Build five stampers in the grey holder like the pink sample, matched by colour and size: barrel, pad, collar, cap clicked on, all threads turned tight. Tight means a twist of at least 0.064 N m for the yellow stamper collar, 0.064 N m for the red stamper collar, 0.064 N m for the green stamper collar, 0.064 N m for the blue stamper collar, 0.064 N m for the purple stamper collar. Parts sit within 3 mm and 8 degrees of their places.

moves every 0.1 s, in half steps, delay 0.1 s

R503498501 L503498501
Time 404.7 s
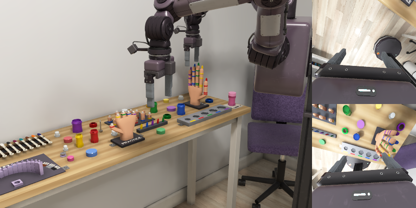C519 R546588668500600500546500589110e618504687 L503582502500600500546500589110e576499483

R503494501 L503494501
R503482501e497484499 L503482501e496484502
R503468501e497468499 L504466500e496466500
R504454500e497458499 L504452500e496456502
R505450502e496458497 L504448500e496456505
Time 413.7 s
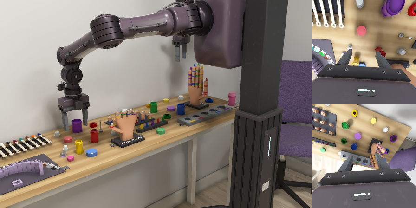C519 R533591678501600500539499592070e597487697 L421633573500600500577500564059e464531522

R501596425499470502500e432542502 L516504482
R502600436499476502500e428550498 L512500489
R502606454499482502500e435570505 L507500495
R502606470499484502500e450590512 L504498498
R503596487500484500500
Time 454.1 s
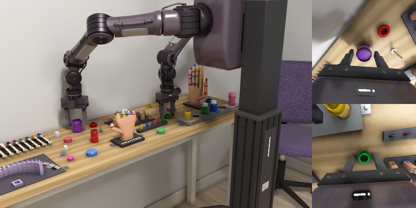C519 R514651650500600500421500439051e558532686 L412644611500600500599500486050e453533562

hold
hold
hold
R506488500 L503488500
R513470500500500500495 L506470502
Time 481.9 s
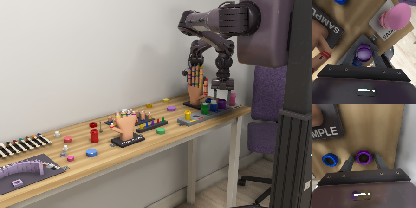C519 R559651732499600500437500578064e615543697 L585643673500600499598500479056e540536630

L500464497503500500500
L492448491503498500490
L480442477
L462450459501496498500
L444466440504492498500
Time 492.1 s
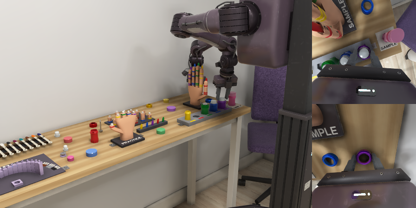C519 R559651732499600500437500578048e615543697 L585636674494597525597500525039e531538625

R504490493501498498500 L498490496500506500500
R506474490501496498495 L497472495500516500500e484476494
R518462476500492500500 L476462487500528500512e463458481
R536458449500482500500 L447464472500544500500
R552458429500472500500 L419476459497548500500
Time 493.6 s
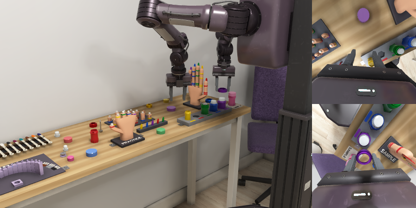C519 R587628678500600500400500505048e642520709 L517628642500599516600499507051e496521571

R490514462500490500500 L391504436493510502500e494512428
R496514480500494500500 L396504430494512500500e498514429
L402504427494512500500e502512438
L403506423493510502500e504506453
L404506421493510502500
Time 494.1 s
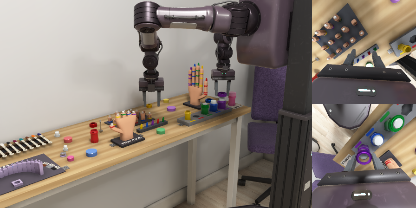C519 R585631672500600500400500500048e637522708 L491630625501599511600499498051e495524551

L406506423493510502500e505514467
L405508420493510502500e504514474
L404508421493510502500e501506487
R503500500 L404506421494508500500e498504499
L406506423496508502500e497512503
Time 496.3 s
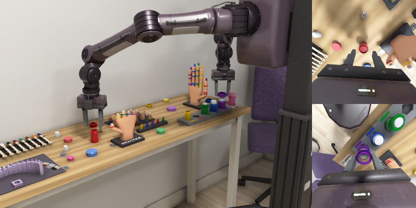C519 R586631673500600500400500500048e637522708 L436634581500600501598500482051e496530549

hold
R504510501 L500510500
R506522502 L500522500
R503524503502500501500 L502526501
R502520501 L503524500
R501516498 L503522500
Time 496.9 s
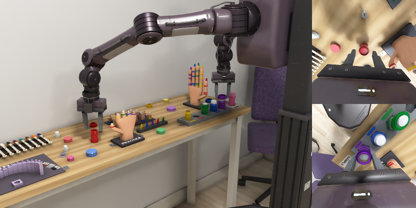C519 R586636673500600501400500500048e637525708 L436640582500600501598500482051e496534552

R503510500 L504518498
R503508500 L504512498497500500500
R503506500500506500500 L503506500
R503504500500530500500 L504502501
R503502500500558500500
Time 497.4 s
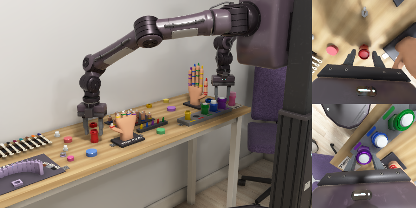C519 R586638673500600501400500510048e636527708 L436644582500600499598499482051e495536554

R504502501500584500500e509520502
R503502500500604500500
R503502500500612500500e510528501
R503502500500614500500
R503502500500614500500e510524501
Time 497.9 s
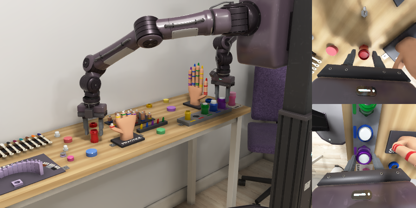C519 R586638673501600500449500586048e640533709 L436644582500600499598500482051e495536555

R503502500502614501500
R503502500502614501500
R503502500500612500500e508520499
R503502500500596500500
R503502500500574500500
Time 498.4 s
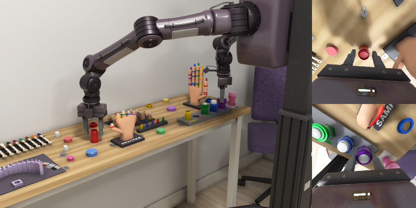C519 R586638673501600500540500592048e643539708 L436644582500600499598500482051e495536554

R502502501500542500500
hold
hold
R503500500
hold
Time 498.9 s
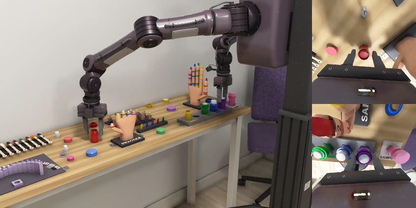C519 R586638673501600500562500578048e644540708 L436644582500600499598500482051e495536555

hold
hold
R503498500
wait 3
R503500500500500500510 L503498500500500500479
R503500500500502500507
R502502501500500500500
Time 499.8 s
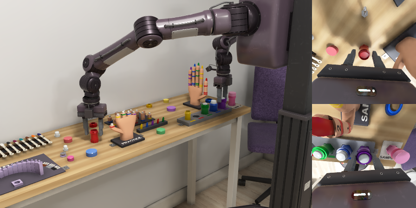C519 R586638673501600500563500578057e644540708 L436644582500600499598499482037e495536555

R502502501502480501500
R503500500500454500500 L504496498
R503498500500424500500
R503498500500402500500e487478502
R503498500500394500500
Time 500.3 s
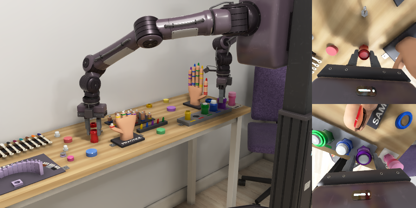C519 R586638673501600500503500600055e642538709 L436644581501600499598499482034e495536554

R500498500499392502500
R503500500500390500500e484476500
R503500500500390500500 L504494501
R502498501500392500500 L509482505
R503498500500392500500e487478499 L518470510
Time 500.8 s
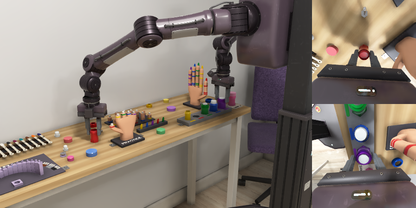C519 R586638673501600500421500562055e639532708 L436642582500600499598499482034e495535554

R503498500499390502500 L541466526502498501500
R503498500500390500500 L565468544502496501500
R503500500500392500500 L586470560500496500500
R502500501499394502500 L597474569498496499500
R502498501499404502500e496492499 L601476573500494497500
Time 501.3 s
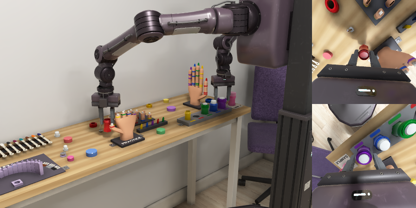C519 R586638673500600500407500464055e636526708 L454634595500600500599500485034e497530545

R503498500502422501489 L601476573501494498500e498490509
R503500500502450501500e500504500 L601474573500494500500
R503498500500480500500 L602474571500494500500
R503500500500516500500 L602476571501492498500
R503500500500548500500 L600478571501492498500
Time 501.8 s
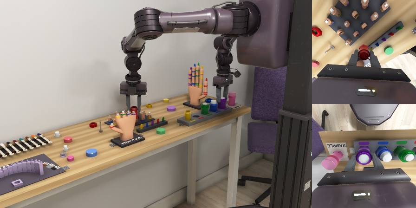C519 R586638673500600500424500435048e636526708 L482628615500600500600500492034e496528549

R503500500500580500500 L600478571500492500500e493496560
R503498500500604500495 L602476571500494500500e495494570
R503498500500614500500 L606478564500494500500e498498572
R503500500500614500500 L611482555500494500500e500500572
R501500498502614501500 L615486542501494498500e504504568
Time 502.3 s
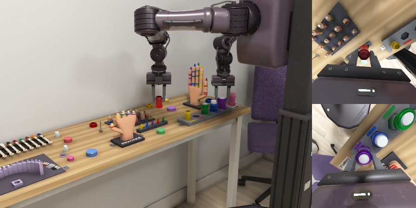C519 R586638673500600500403500523048e640533709 L510623634499600500600501498034e495528567

R501498498502616501500e504516498 L612490529501494498500e509490569
R500500500500616500500e500504500 L600494516500496500500e511486563
R500500500500616500500e511526499 L581498507500496500500e513496549
R500498500502616501500 L558500500
R500498500502616501500e511520499 L538498502e507496525
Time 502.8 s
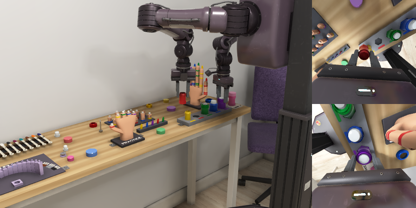C519 R586638673501600500477500597048e643539708 L535621638499600501600501502034e497526581

R500498500500614500500 L518498500e507494517
R500498500500612500500 Le503498505
R502500501503600500500 L501500498
R502500501503582500500
R502500501502548501500 L501498498
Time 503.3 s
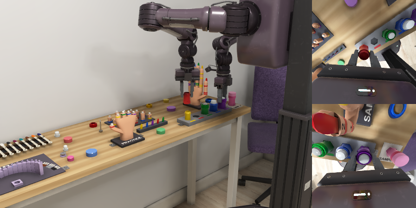C519 R586638673500600499570500571048e645544708 L537622638500600501600500502034e498526583

hold
R503498500501502498500
R503498500501500498500
hold
hold
hold
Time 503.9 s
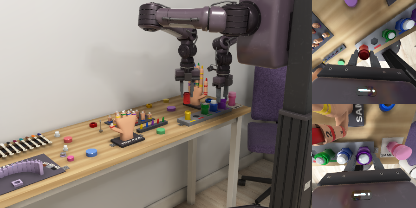C519 R586638673500600499573500569048e645544708 L537622639500600501600500502034e498526583

hold
L501500498
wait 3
R503500500500502500510
R503500500500498500507
R503498500501478498500
R503498500503450500500
R500498500502420501500
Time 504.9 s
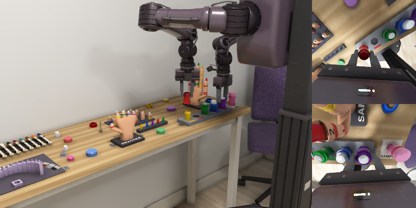C519 R586638674500600500553500585055e645543708 L537622639500600501600500502034e498526583

R501498498500398500500
R501498498500388500500e483476501
R500500497500386500500
R501498498500386500500
R501498498500386500500
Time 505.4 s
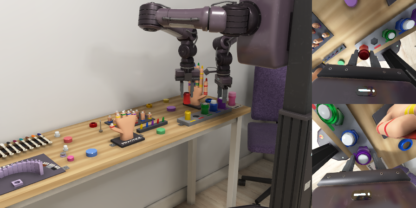C519 R586638674500600500461500592055e643538708 L537622639500600501600500502034e498526583

R501498498500386500500e486476501
R501498498500386500500
R501498498500386500500
R501498498500386500500e484472500
R501498498500386500500
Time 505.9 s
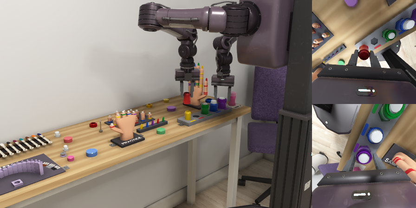C519 R586638674500600500400500507055e639532708 L537622639500600501600500502034e498526583

R501498498500390500500
R501500498499402502500
R501500498499418502489e489480498
R501498498500448500500
R501498498502478501500
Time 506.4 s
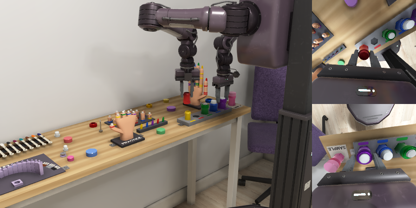C519 R586638673500600500428500431054e636526708 L537622639500600501600500502034e498525583

R501498498502516501500
R503498500500548500500
R502500501500580500500
R503500500500606500496e511524502
R503500500500616500500
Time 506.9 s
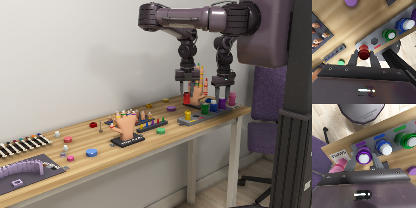C519 R586638673499600500400499491048e639530708 L537622639500600501600500502034e498525583

R501500498500614500500
R501500498501614498500e507526501
R500500500500616500500
R500498500500618500500e508520499
R500498500500616500500
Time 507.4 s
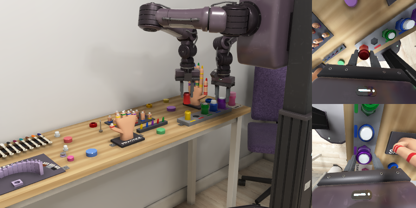C519 R586638673501600500447500585048e642537709 L537621639500600501600500502034e498526583

R500500500502616501500
R500500500502616501500e511520499
R500498500500616500500
R500498500500614500500
R502500501502600501500e505516497
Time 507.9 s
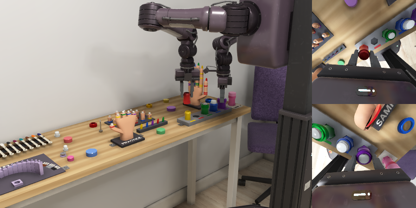C519 R586638673501600499551500586048e645543708 L537622639500600501600500502034e498526583

R502500501503582500500
R502498501501548498500
R503500500500516500500
R503500500
hold
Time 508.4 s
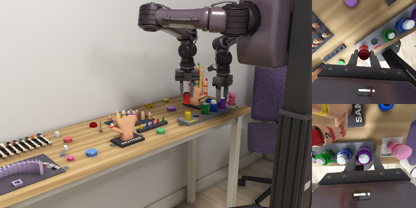C519 R586638673500600499574500567047e646545708 L537622639500600501600500502034e498526583

R503500500501500498510
R503500500501502498507
R503500500500500500500
R503500500500478500500
R503500500500450500500
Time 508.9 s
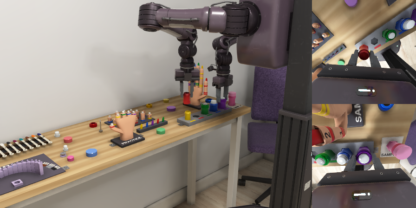C519 R586638674500600499566500575057e646545708 L537622639500600501600500502034e498526583

R501498498502420501500e490484502
R500498497502396501500
R500498497500386500500
R501498498500384500500e482476500
R501498498500386500500
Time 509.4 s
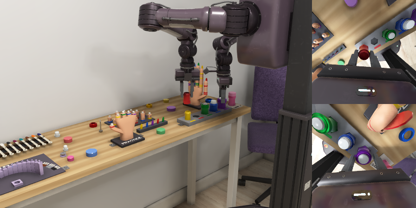C519 R586638674500600500482500598054e643539708 L537622639500600501600500502034e498526583

R501498498500386500500
R501498498500386500500
R501498498500384500500e484476500
R500500497500384500500
R501500498502386501500e483472498
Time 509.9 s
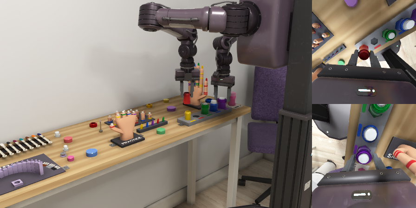C519 R586638673500600500404500529054e640533708 L537622639500600501600500502034e498526583

R501498498500386500500
R501498498500388500500
R501498498499400502500
R501498498499418502489
R501498498500448500500
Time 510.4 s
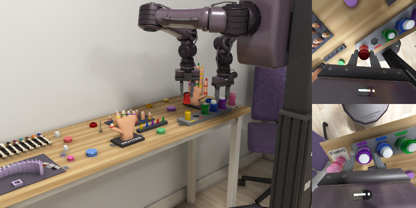C519 R586638673500600500422500437054e637527708 L537622639500600501600500502034e498526582

R501500498500478500500
R501500498500514500500e494500500
R501500498500548500500
R501500498500582500500
R503500500500606500500
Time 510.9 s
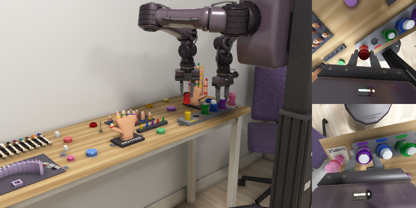C519 R586638673500600500405500469048e637529708 L537622639500600501600500502034e498526583

R503500500500616500500e510522501
R503500500501618498500
R501500498501616498500
R501500498500616500500
R501500498500616500500e511526499
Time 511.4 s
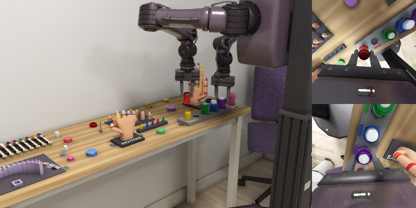C519 R586638673500600500430500571048e641536709 L537622639500600501600500502034e498526583

R500500500500618500500
R500500500500616500500e507520498
R500500500502616501500
R500500500502618501500
R500500500500614500500e510520498
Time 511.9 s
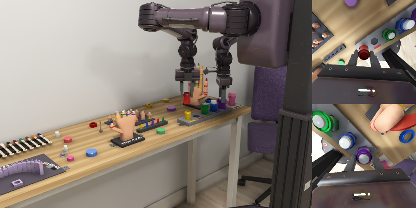C519 R586638673500600500523500597048e644542708 L537622638500600501600500502034e498526583

R502500501500602500500
R502500501502582501500
R502500501502548501500
R503500500501516498500
hold
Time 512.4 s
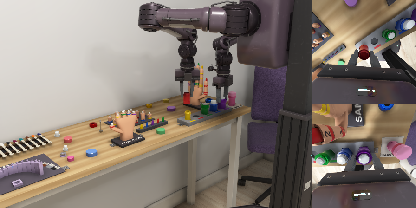C519 R586638673501600500575500566048e646546708 L537622638500600501600500502034e498526583

R501500498500500500500
hold
R503500500500500500510
R503500500500502500507
R501500498500500500500
R501500498500478500500e492492501
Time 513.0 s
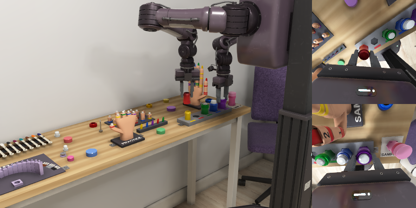C519 R586638673500600499575500566051e646546708 L537622639500600501600500502034e498526583

R501500498500452500500
R500498500502424501500
R501498498502404501500
R501498498500394500500e483476501
R500498497500392500500
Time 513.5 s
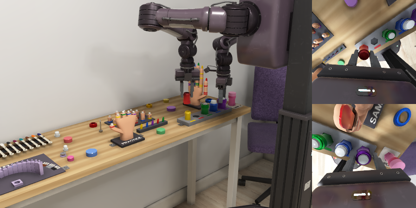C519 R586639673500600500510500599055e644541708 L537622639500600501600500502034e498526583

R501498498500392500500
R503500497500392500500
R501500498500390500500e486478501
R501498498500394500500
R500498500500406500500
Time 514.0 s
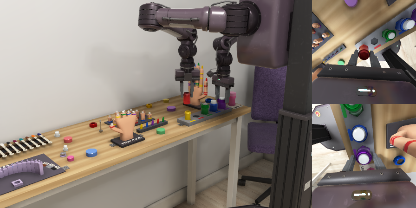C519 R586639673500600500426500567055e641536709 L537622639500600501600500502034e498526583

R501500498500422500489
R501500498502450501500
R501498498502478501500
R501498498500512500500e499496502
R501498498500540500500
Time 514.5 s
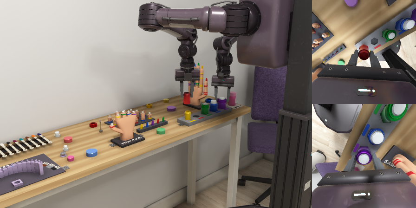C519 R586639673500600500404500528048e640534709 L537622639500600501600500502034e498526583

R501498498500566500500
R501498498500584500495
R500500500500584500500
R500500500500570500500e503508500
R500498500502540501500
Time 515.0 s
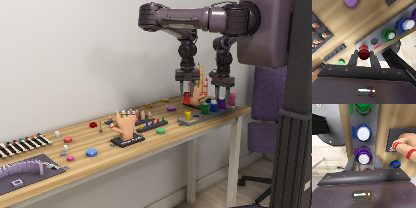C519 R586639673501600500439500580048e642538708 L537622639500600501600500502034e498526582

hold
R500498500
hold
R500498500500502500500
R500500500500518500500
R500500500502534501500
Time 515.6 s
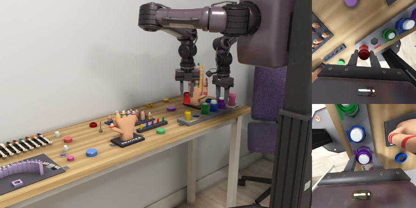C519 R586639673501600500451500587048e642538708 L537622639500600501600500502034e498526583

R500500500502546501500
R500500500502552501500
R502500501500556500500
R502500501500556500500
R502500501502556501500
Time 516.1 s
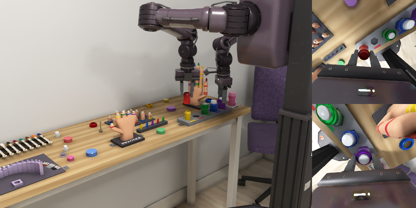C519 R586639673501600500499500600048e644542708 L537622638500600501600500502034e498526583

R501498498500494500500
hold
hold
hold
R501500498500498500500
R501500498500502500500
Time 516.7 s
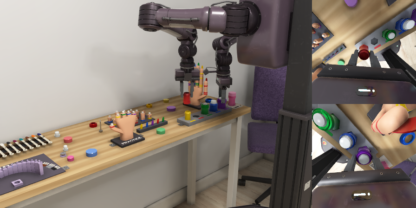C519 R586639673501600500497500600048e644542708 L537622639500600501600500502034e498526583

R501500498500526500500
R501498498500552500500
R501498498500564500500e503506500
R501500498500566500510
R501500498500544500509
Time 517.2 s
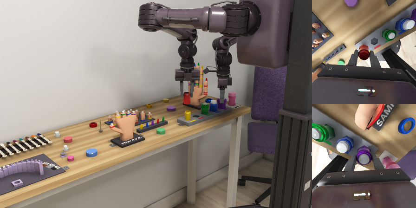C519 R586639673501600499534500594047e645544708 L537622639500600501600500502034e498526582

hold
hold
R501496498 L504500498
R501480498e495480503 L519508503
R502462501502500501503e496460507 L537520509
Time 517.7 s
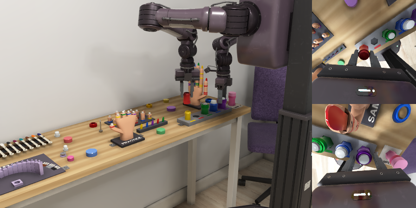C519 R586638673501600499546500589057e645542708 L538622639500600501600500502034e498526584

R497456519e499454507 L550536512
R491460537500498500500e502450507 L555548513
R486470562498484499500e502456504 L539544510500500500500
R480482578500466500500e506472502 L519532503
R482492572500442500500e497480500 L507518498
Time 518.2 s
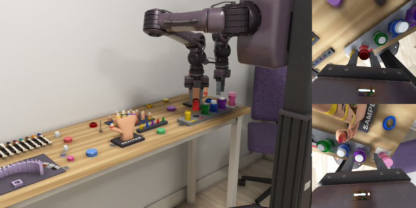C519 R583629684500600499538500592060e646531710 L549633642500600500600500502034e503533594

R484496563500422500500e493478499
R485500559502414501500
R485506559502416501500
R485520559500432500500
R487536558500454500500
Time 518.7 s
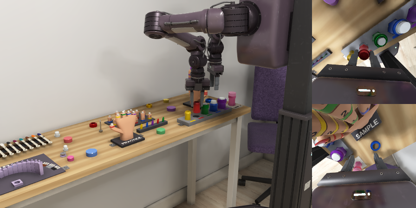C519 R579629702500600499468501595060e643527709 L549634642500600500600500502034e503534594

R489548543502476501500
R493552526502492501500
R498544511
R502532504
R501516498
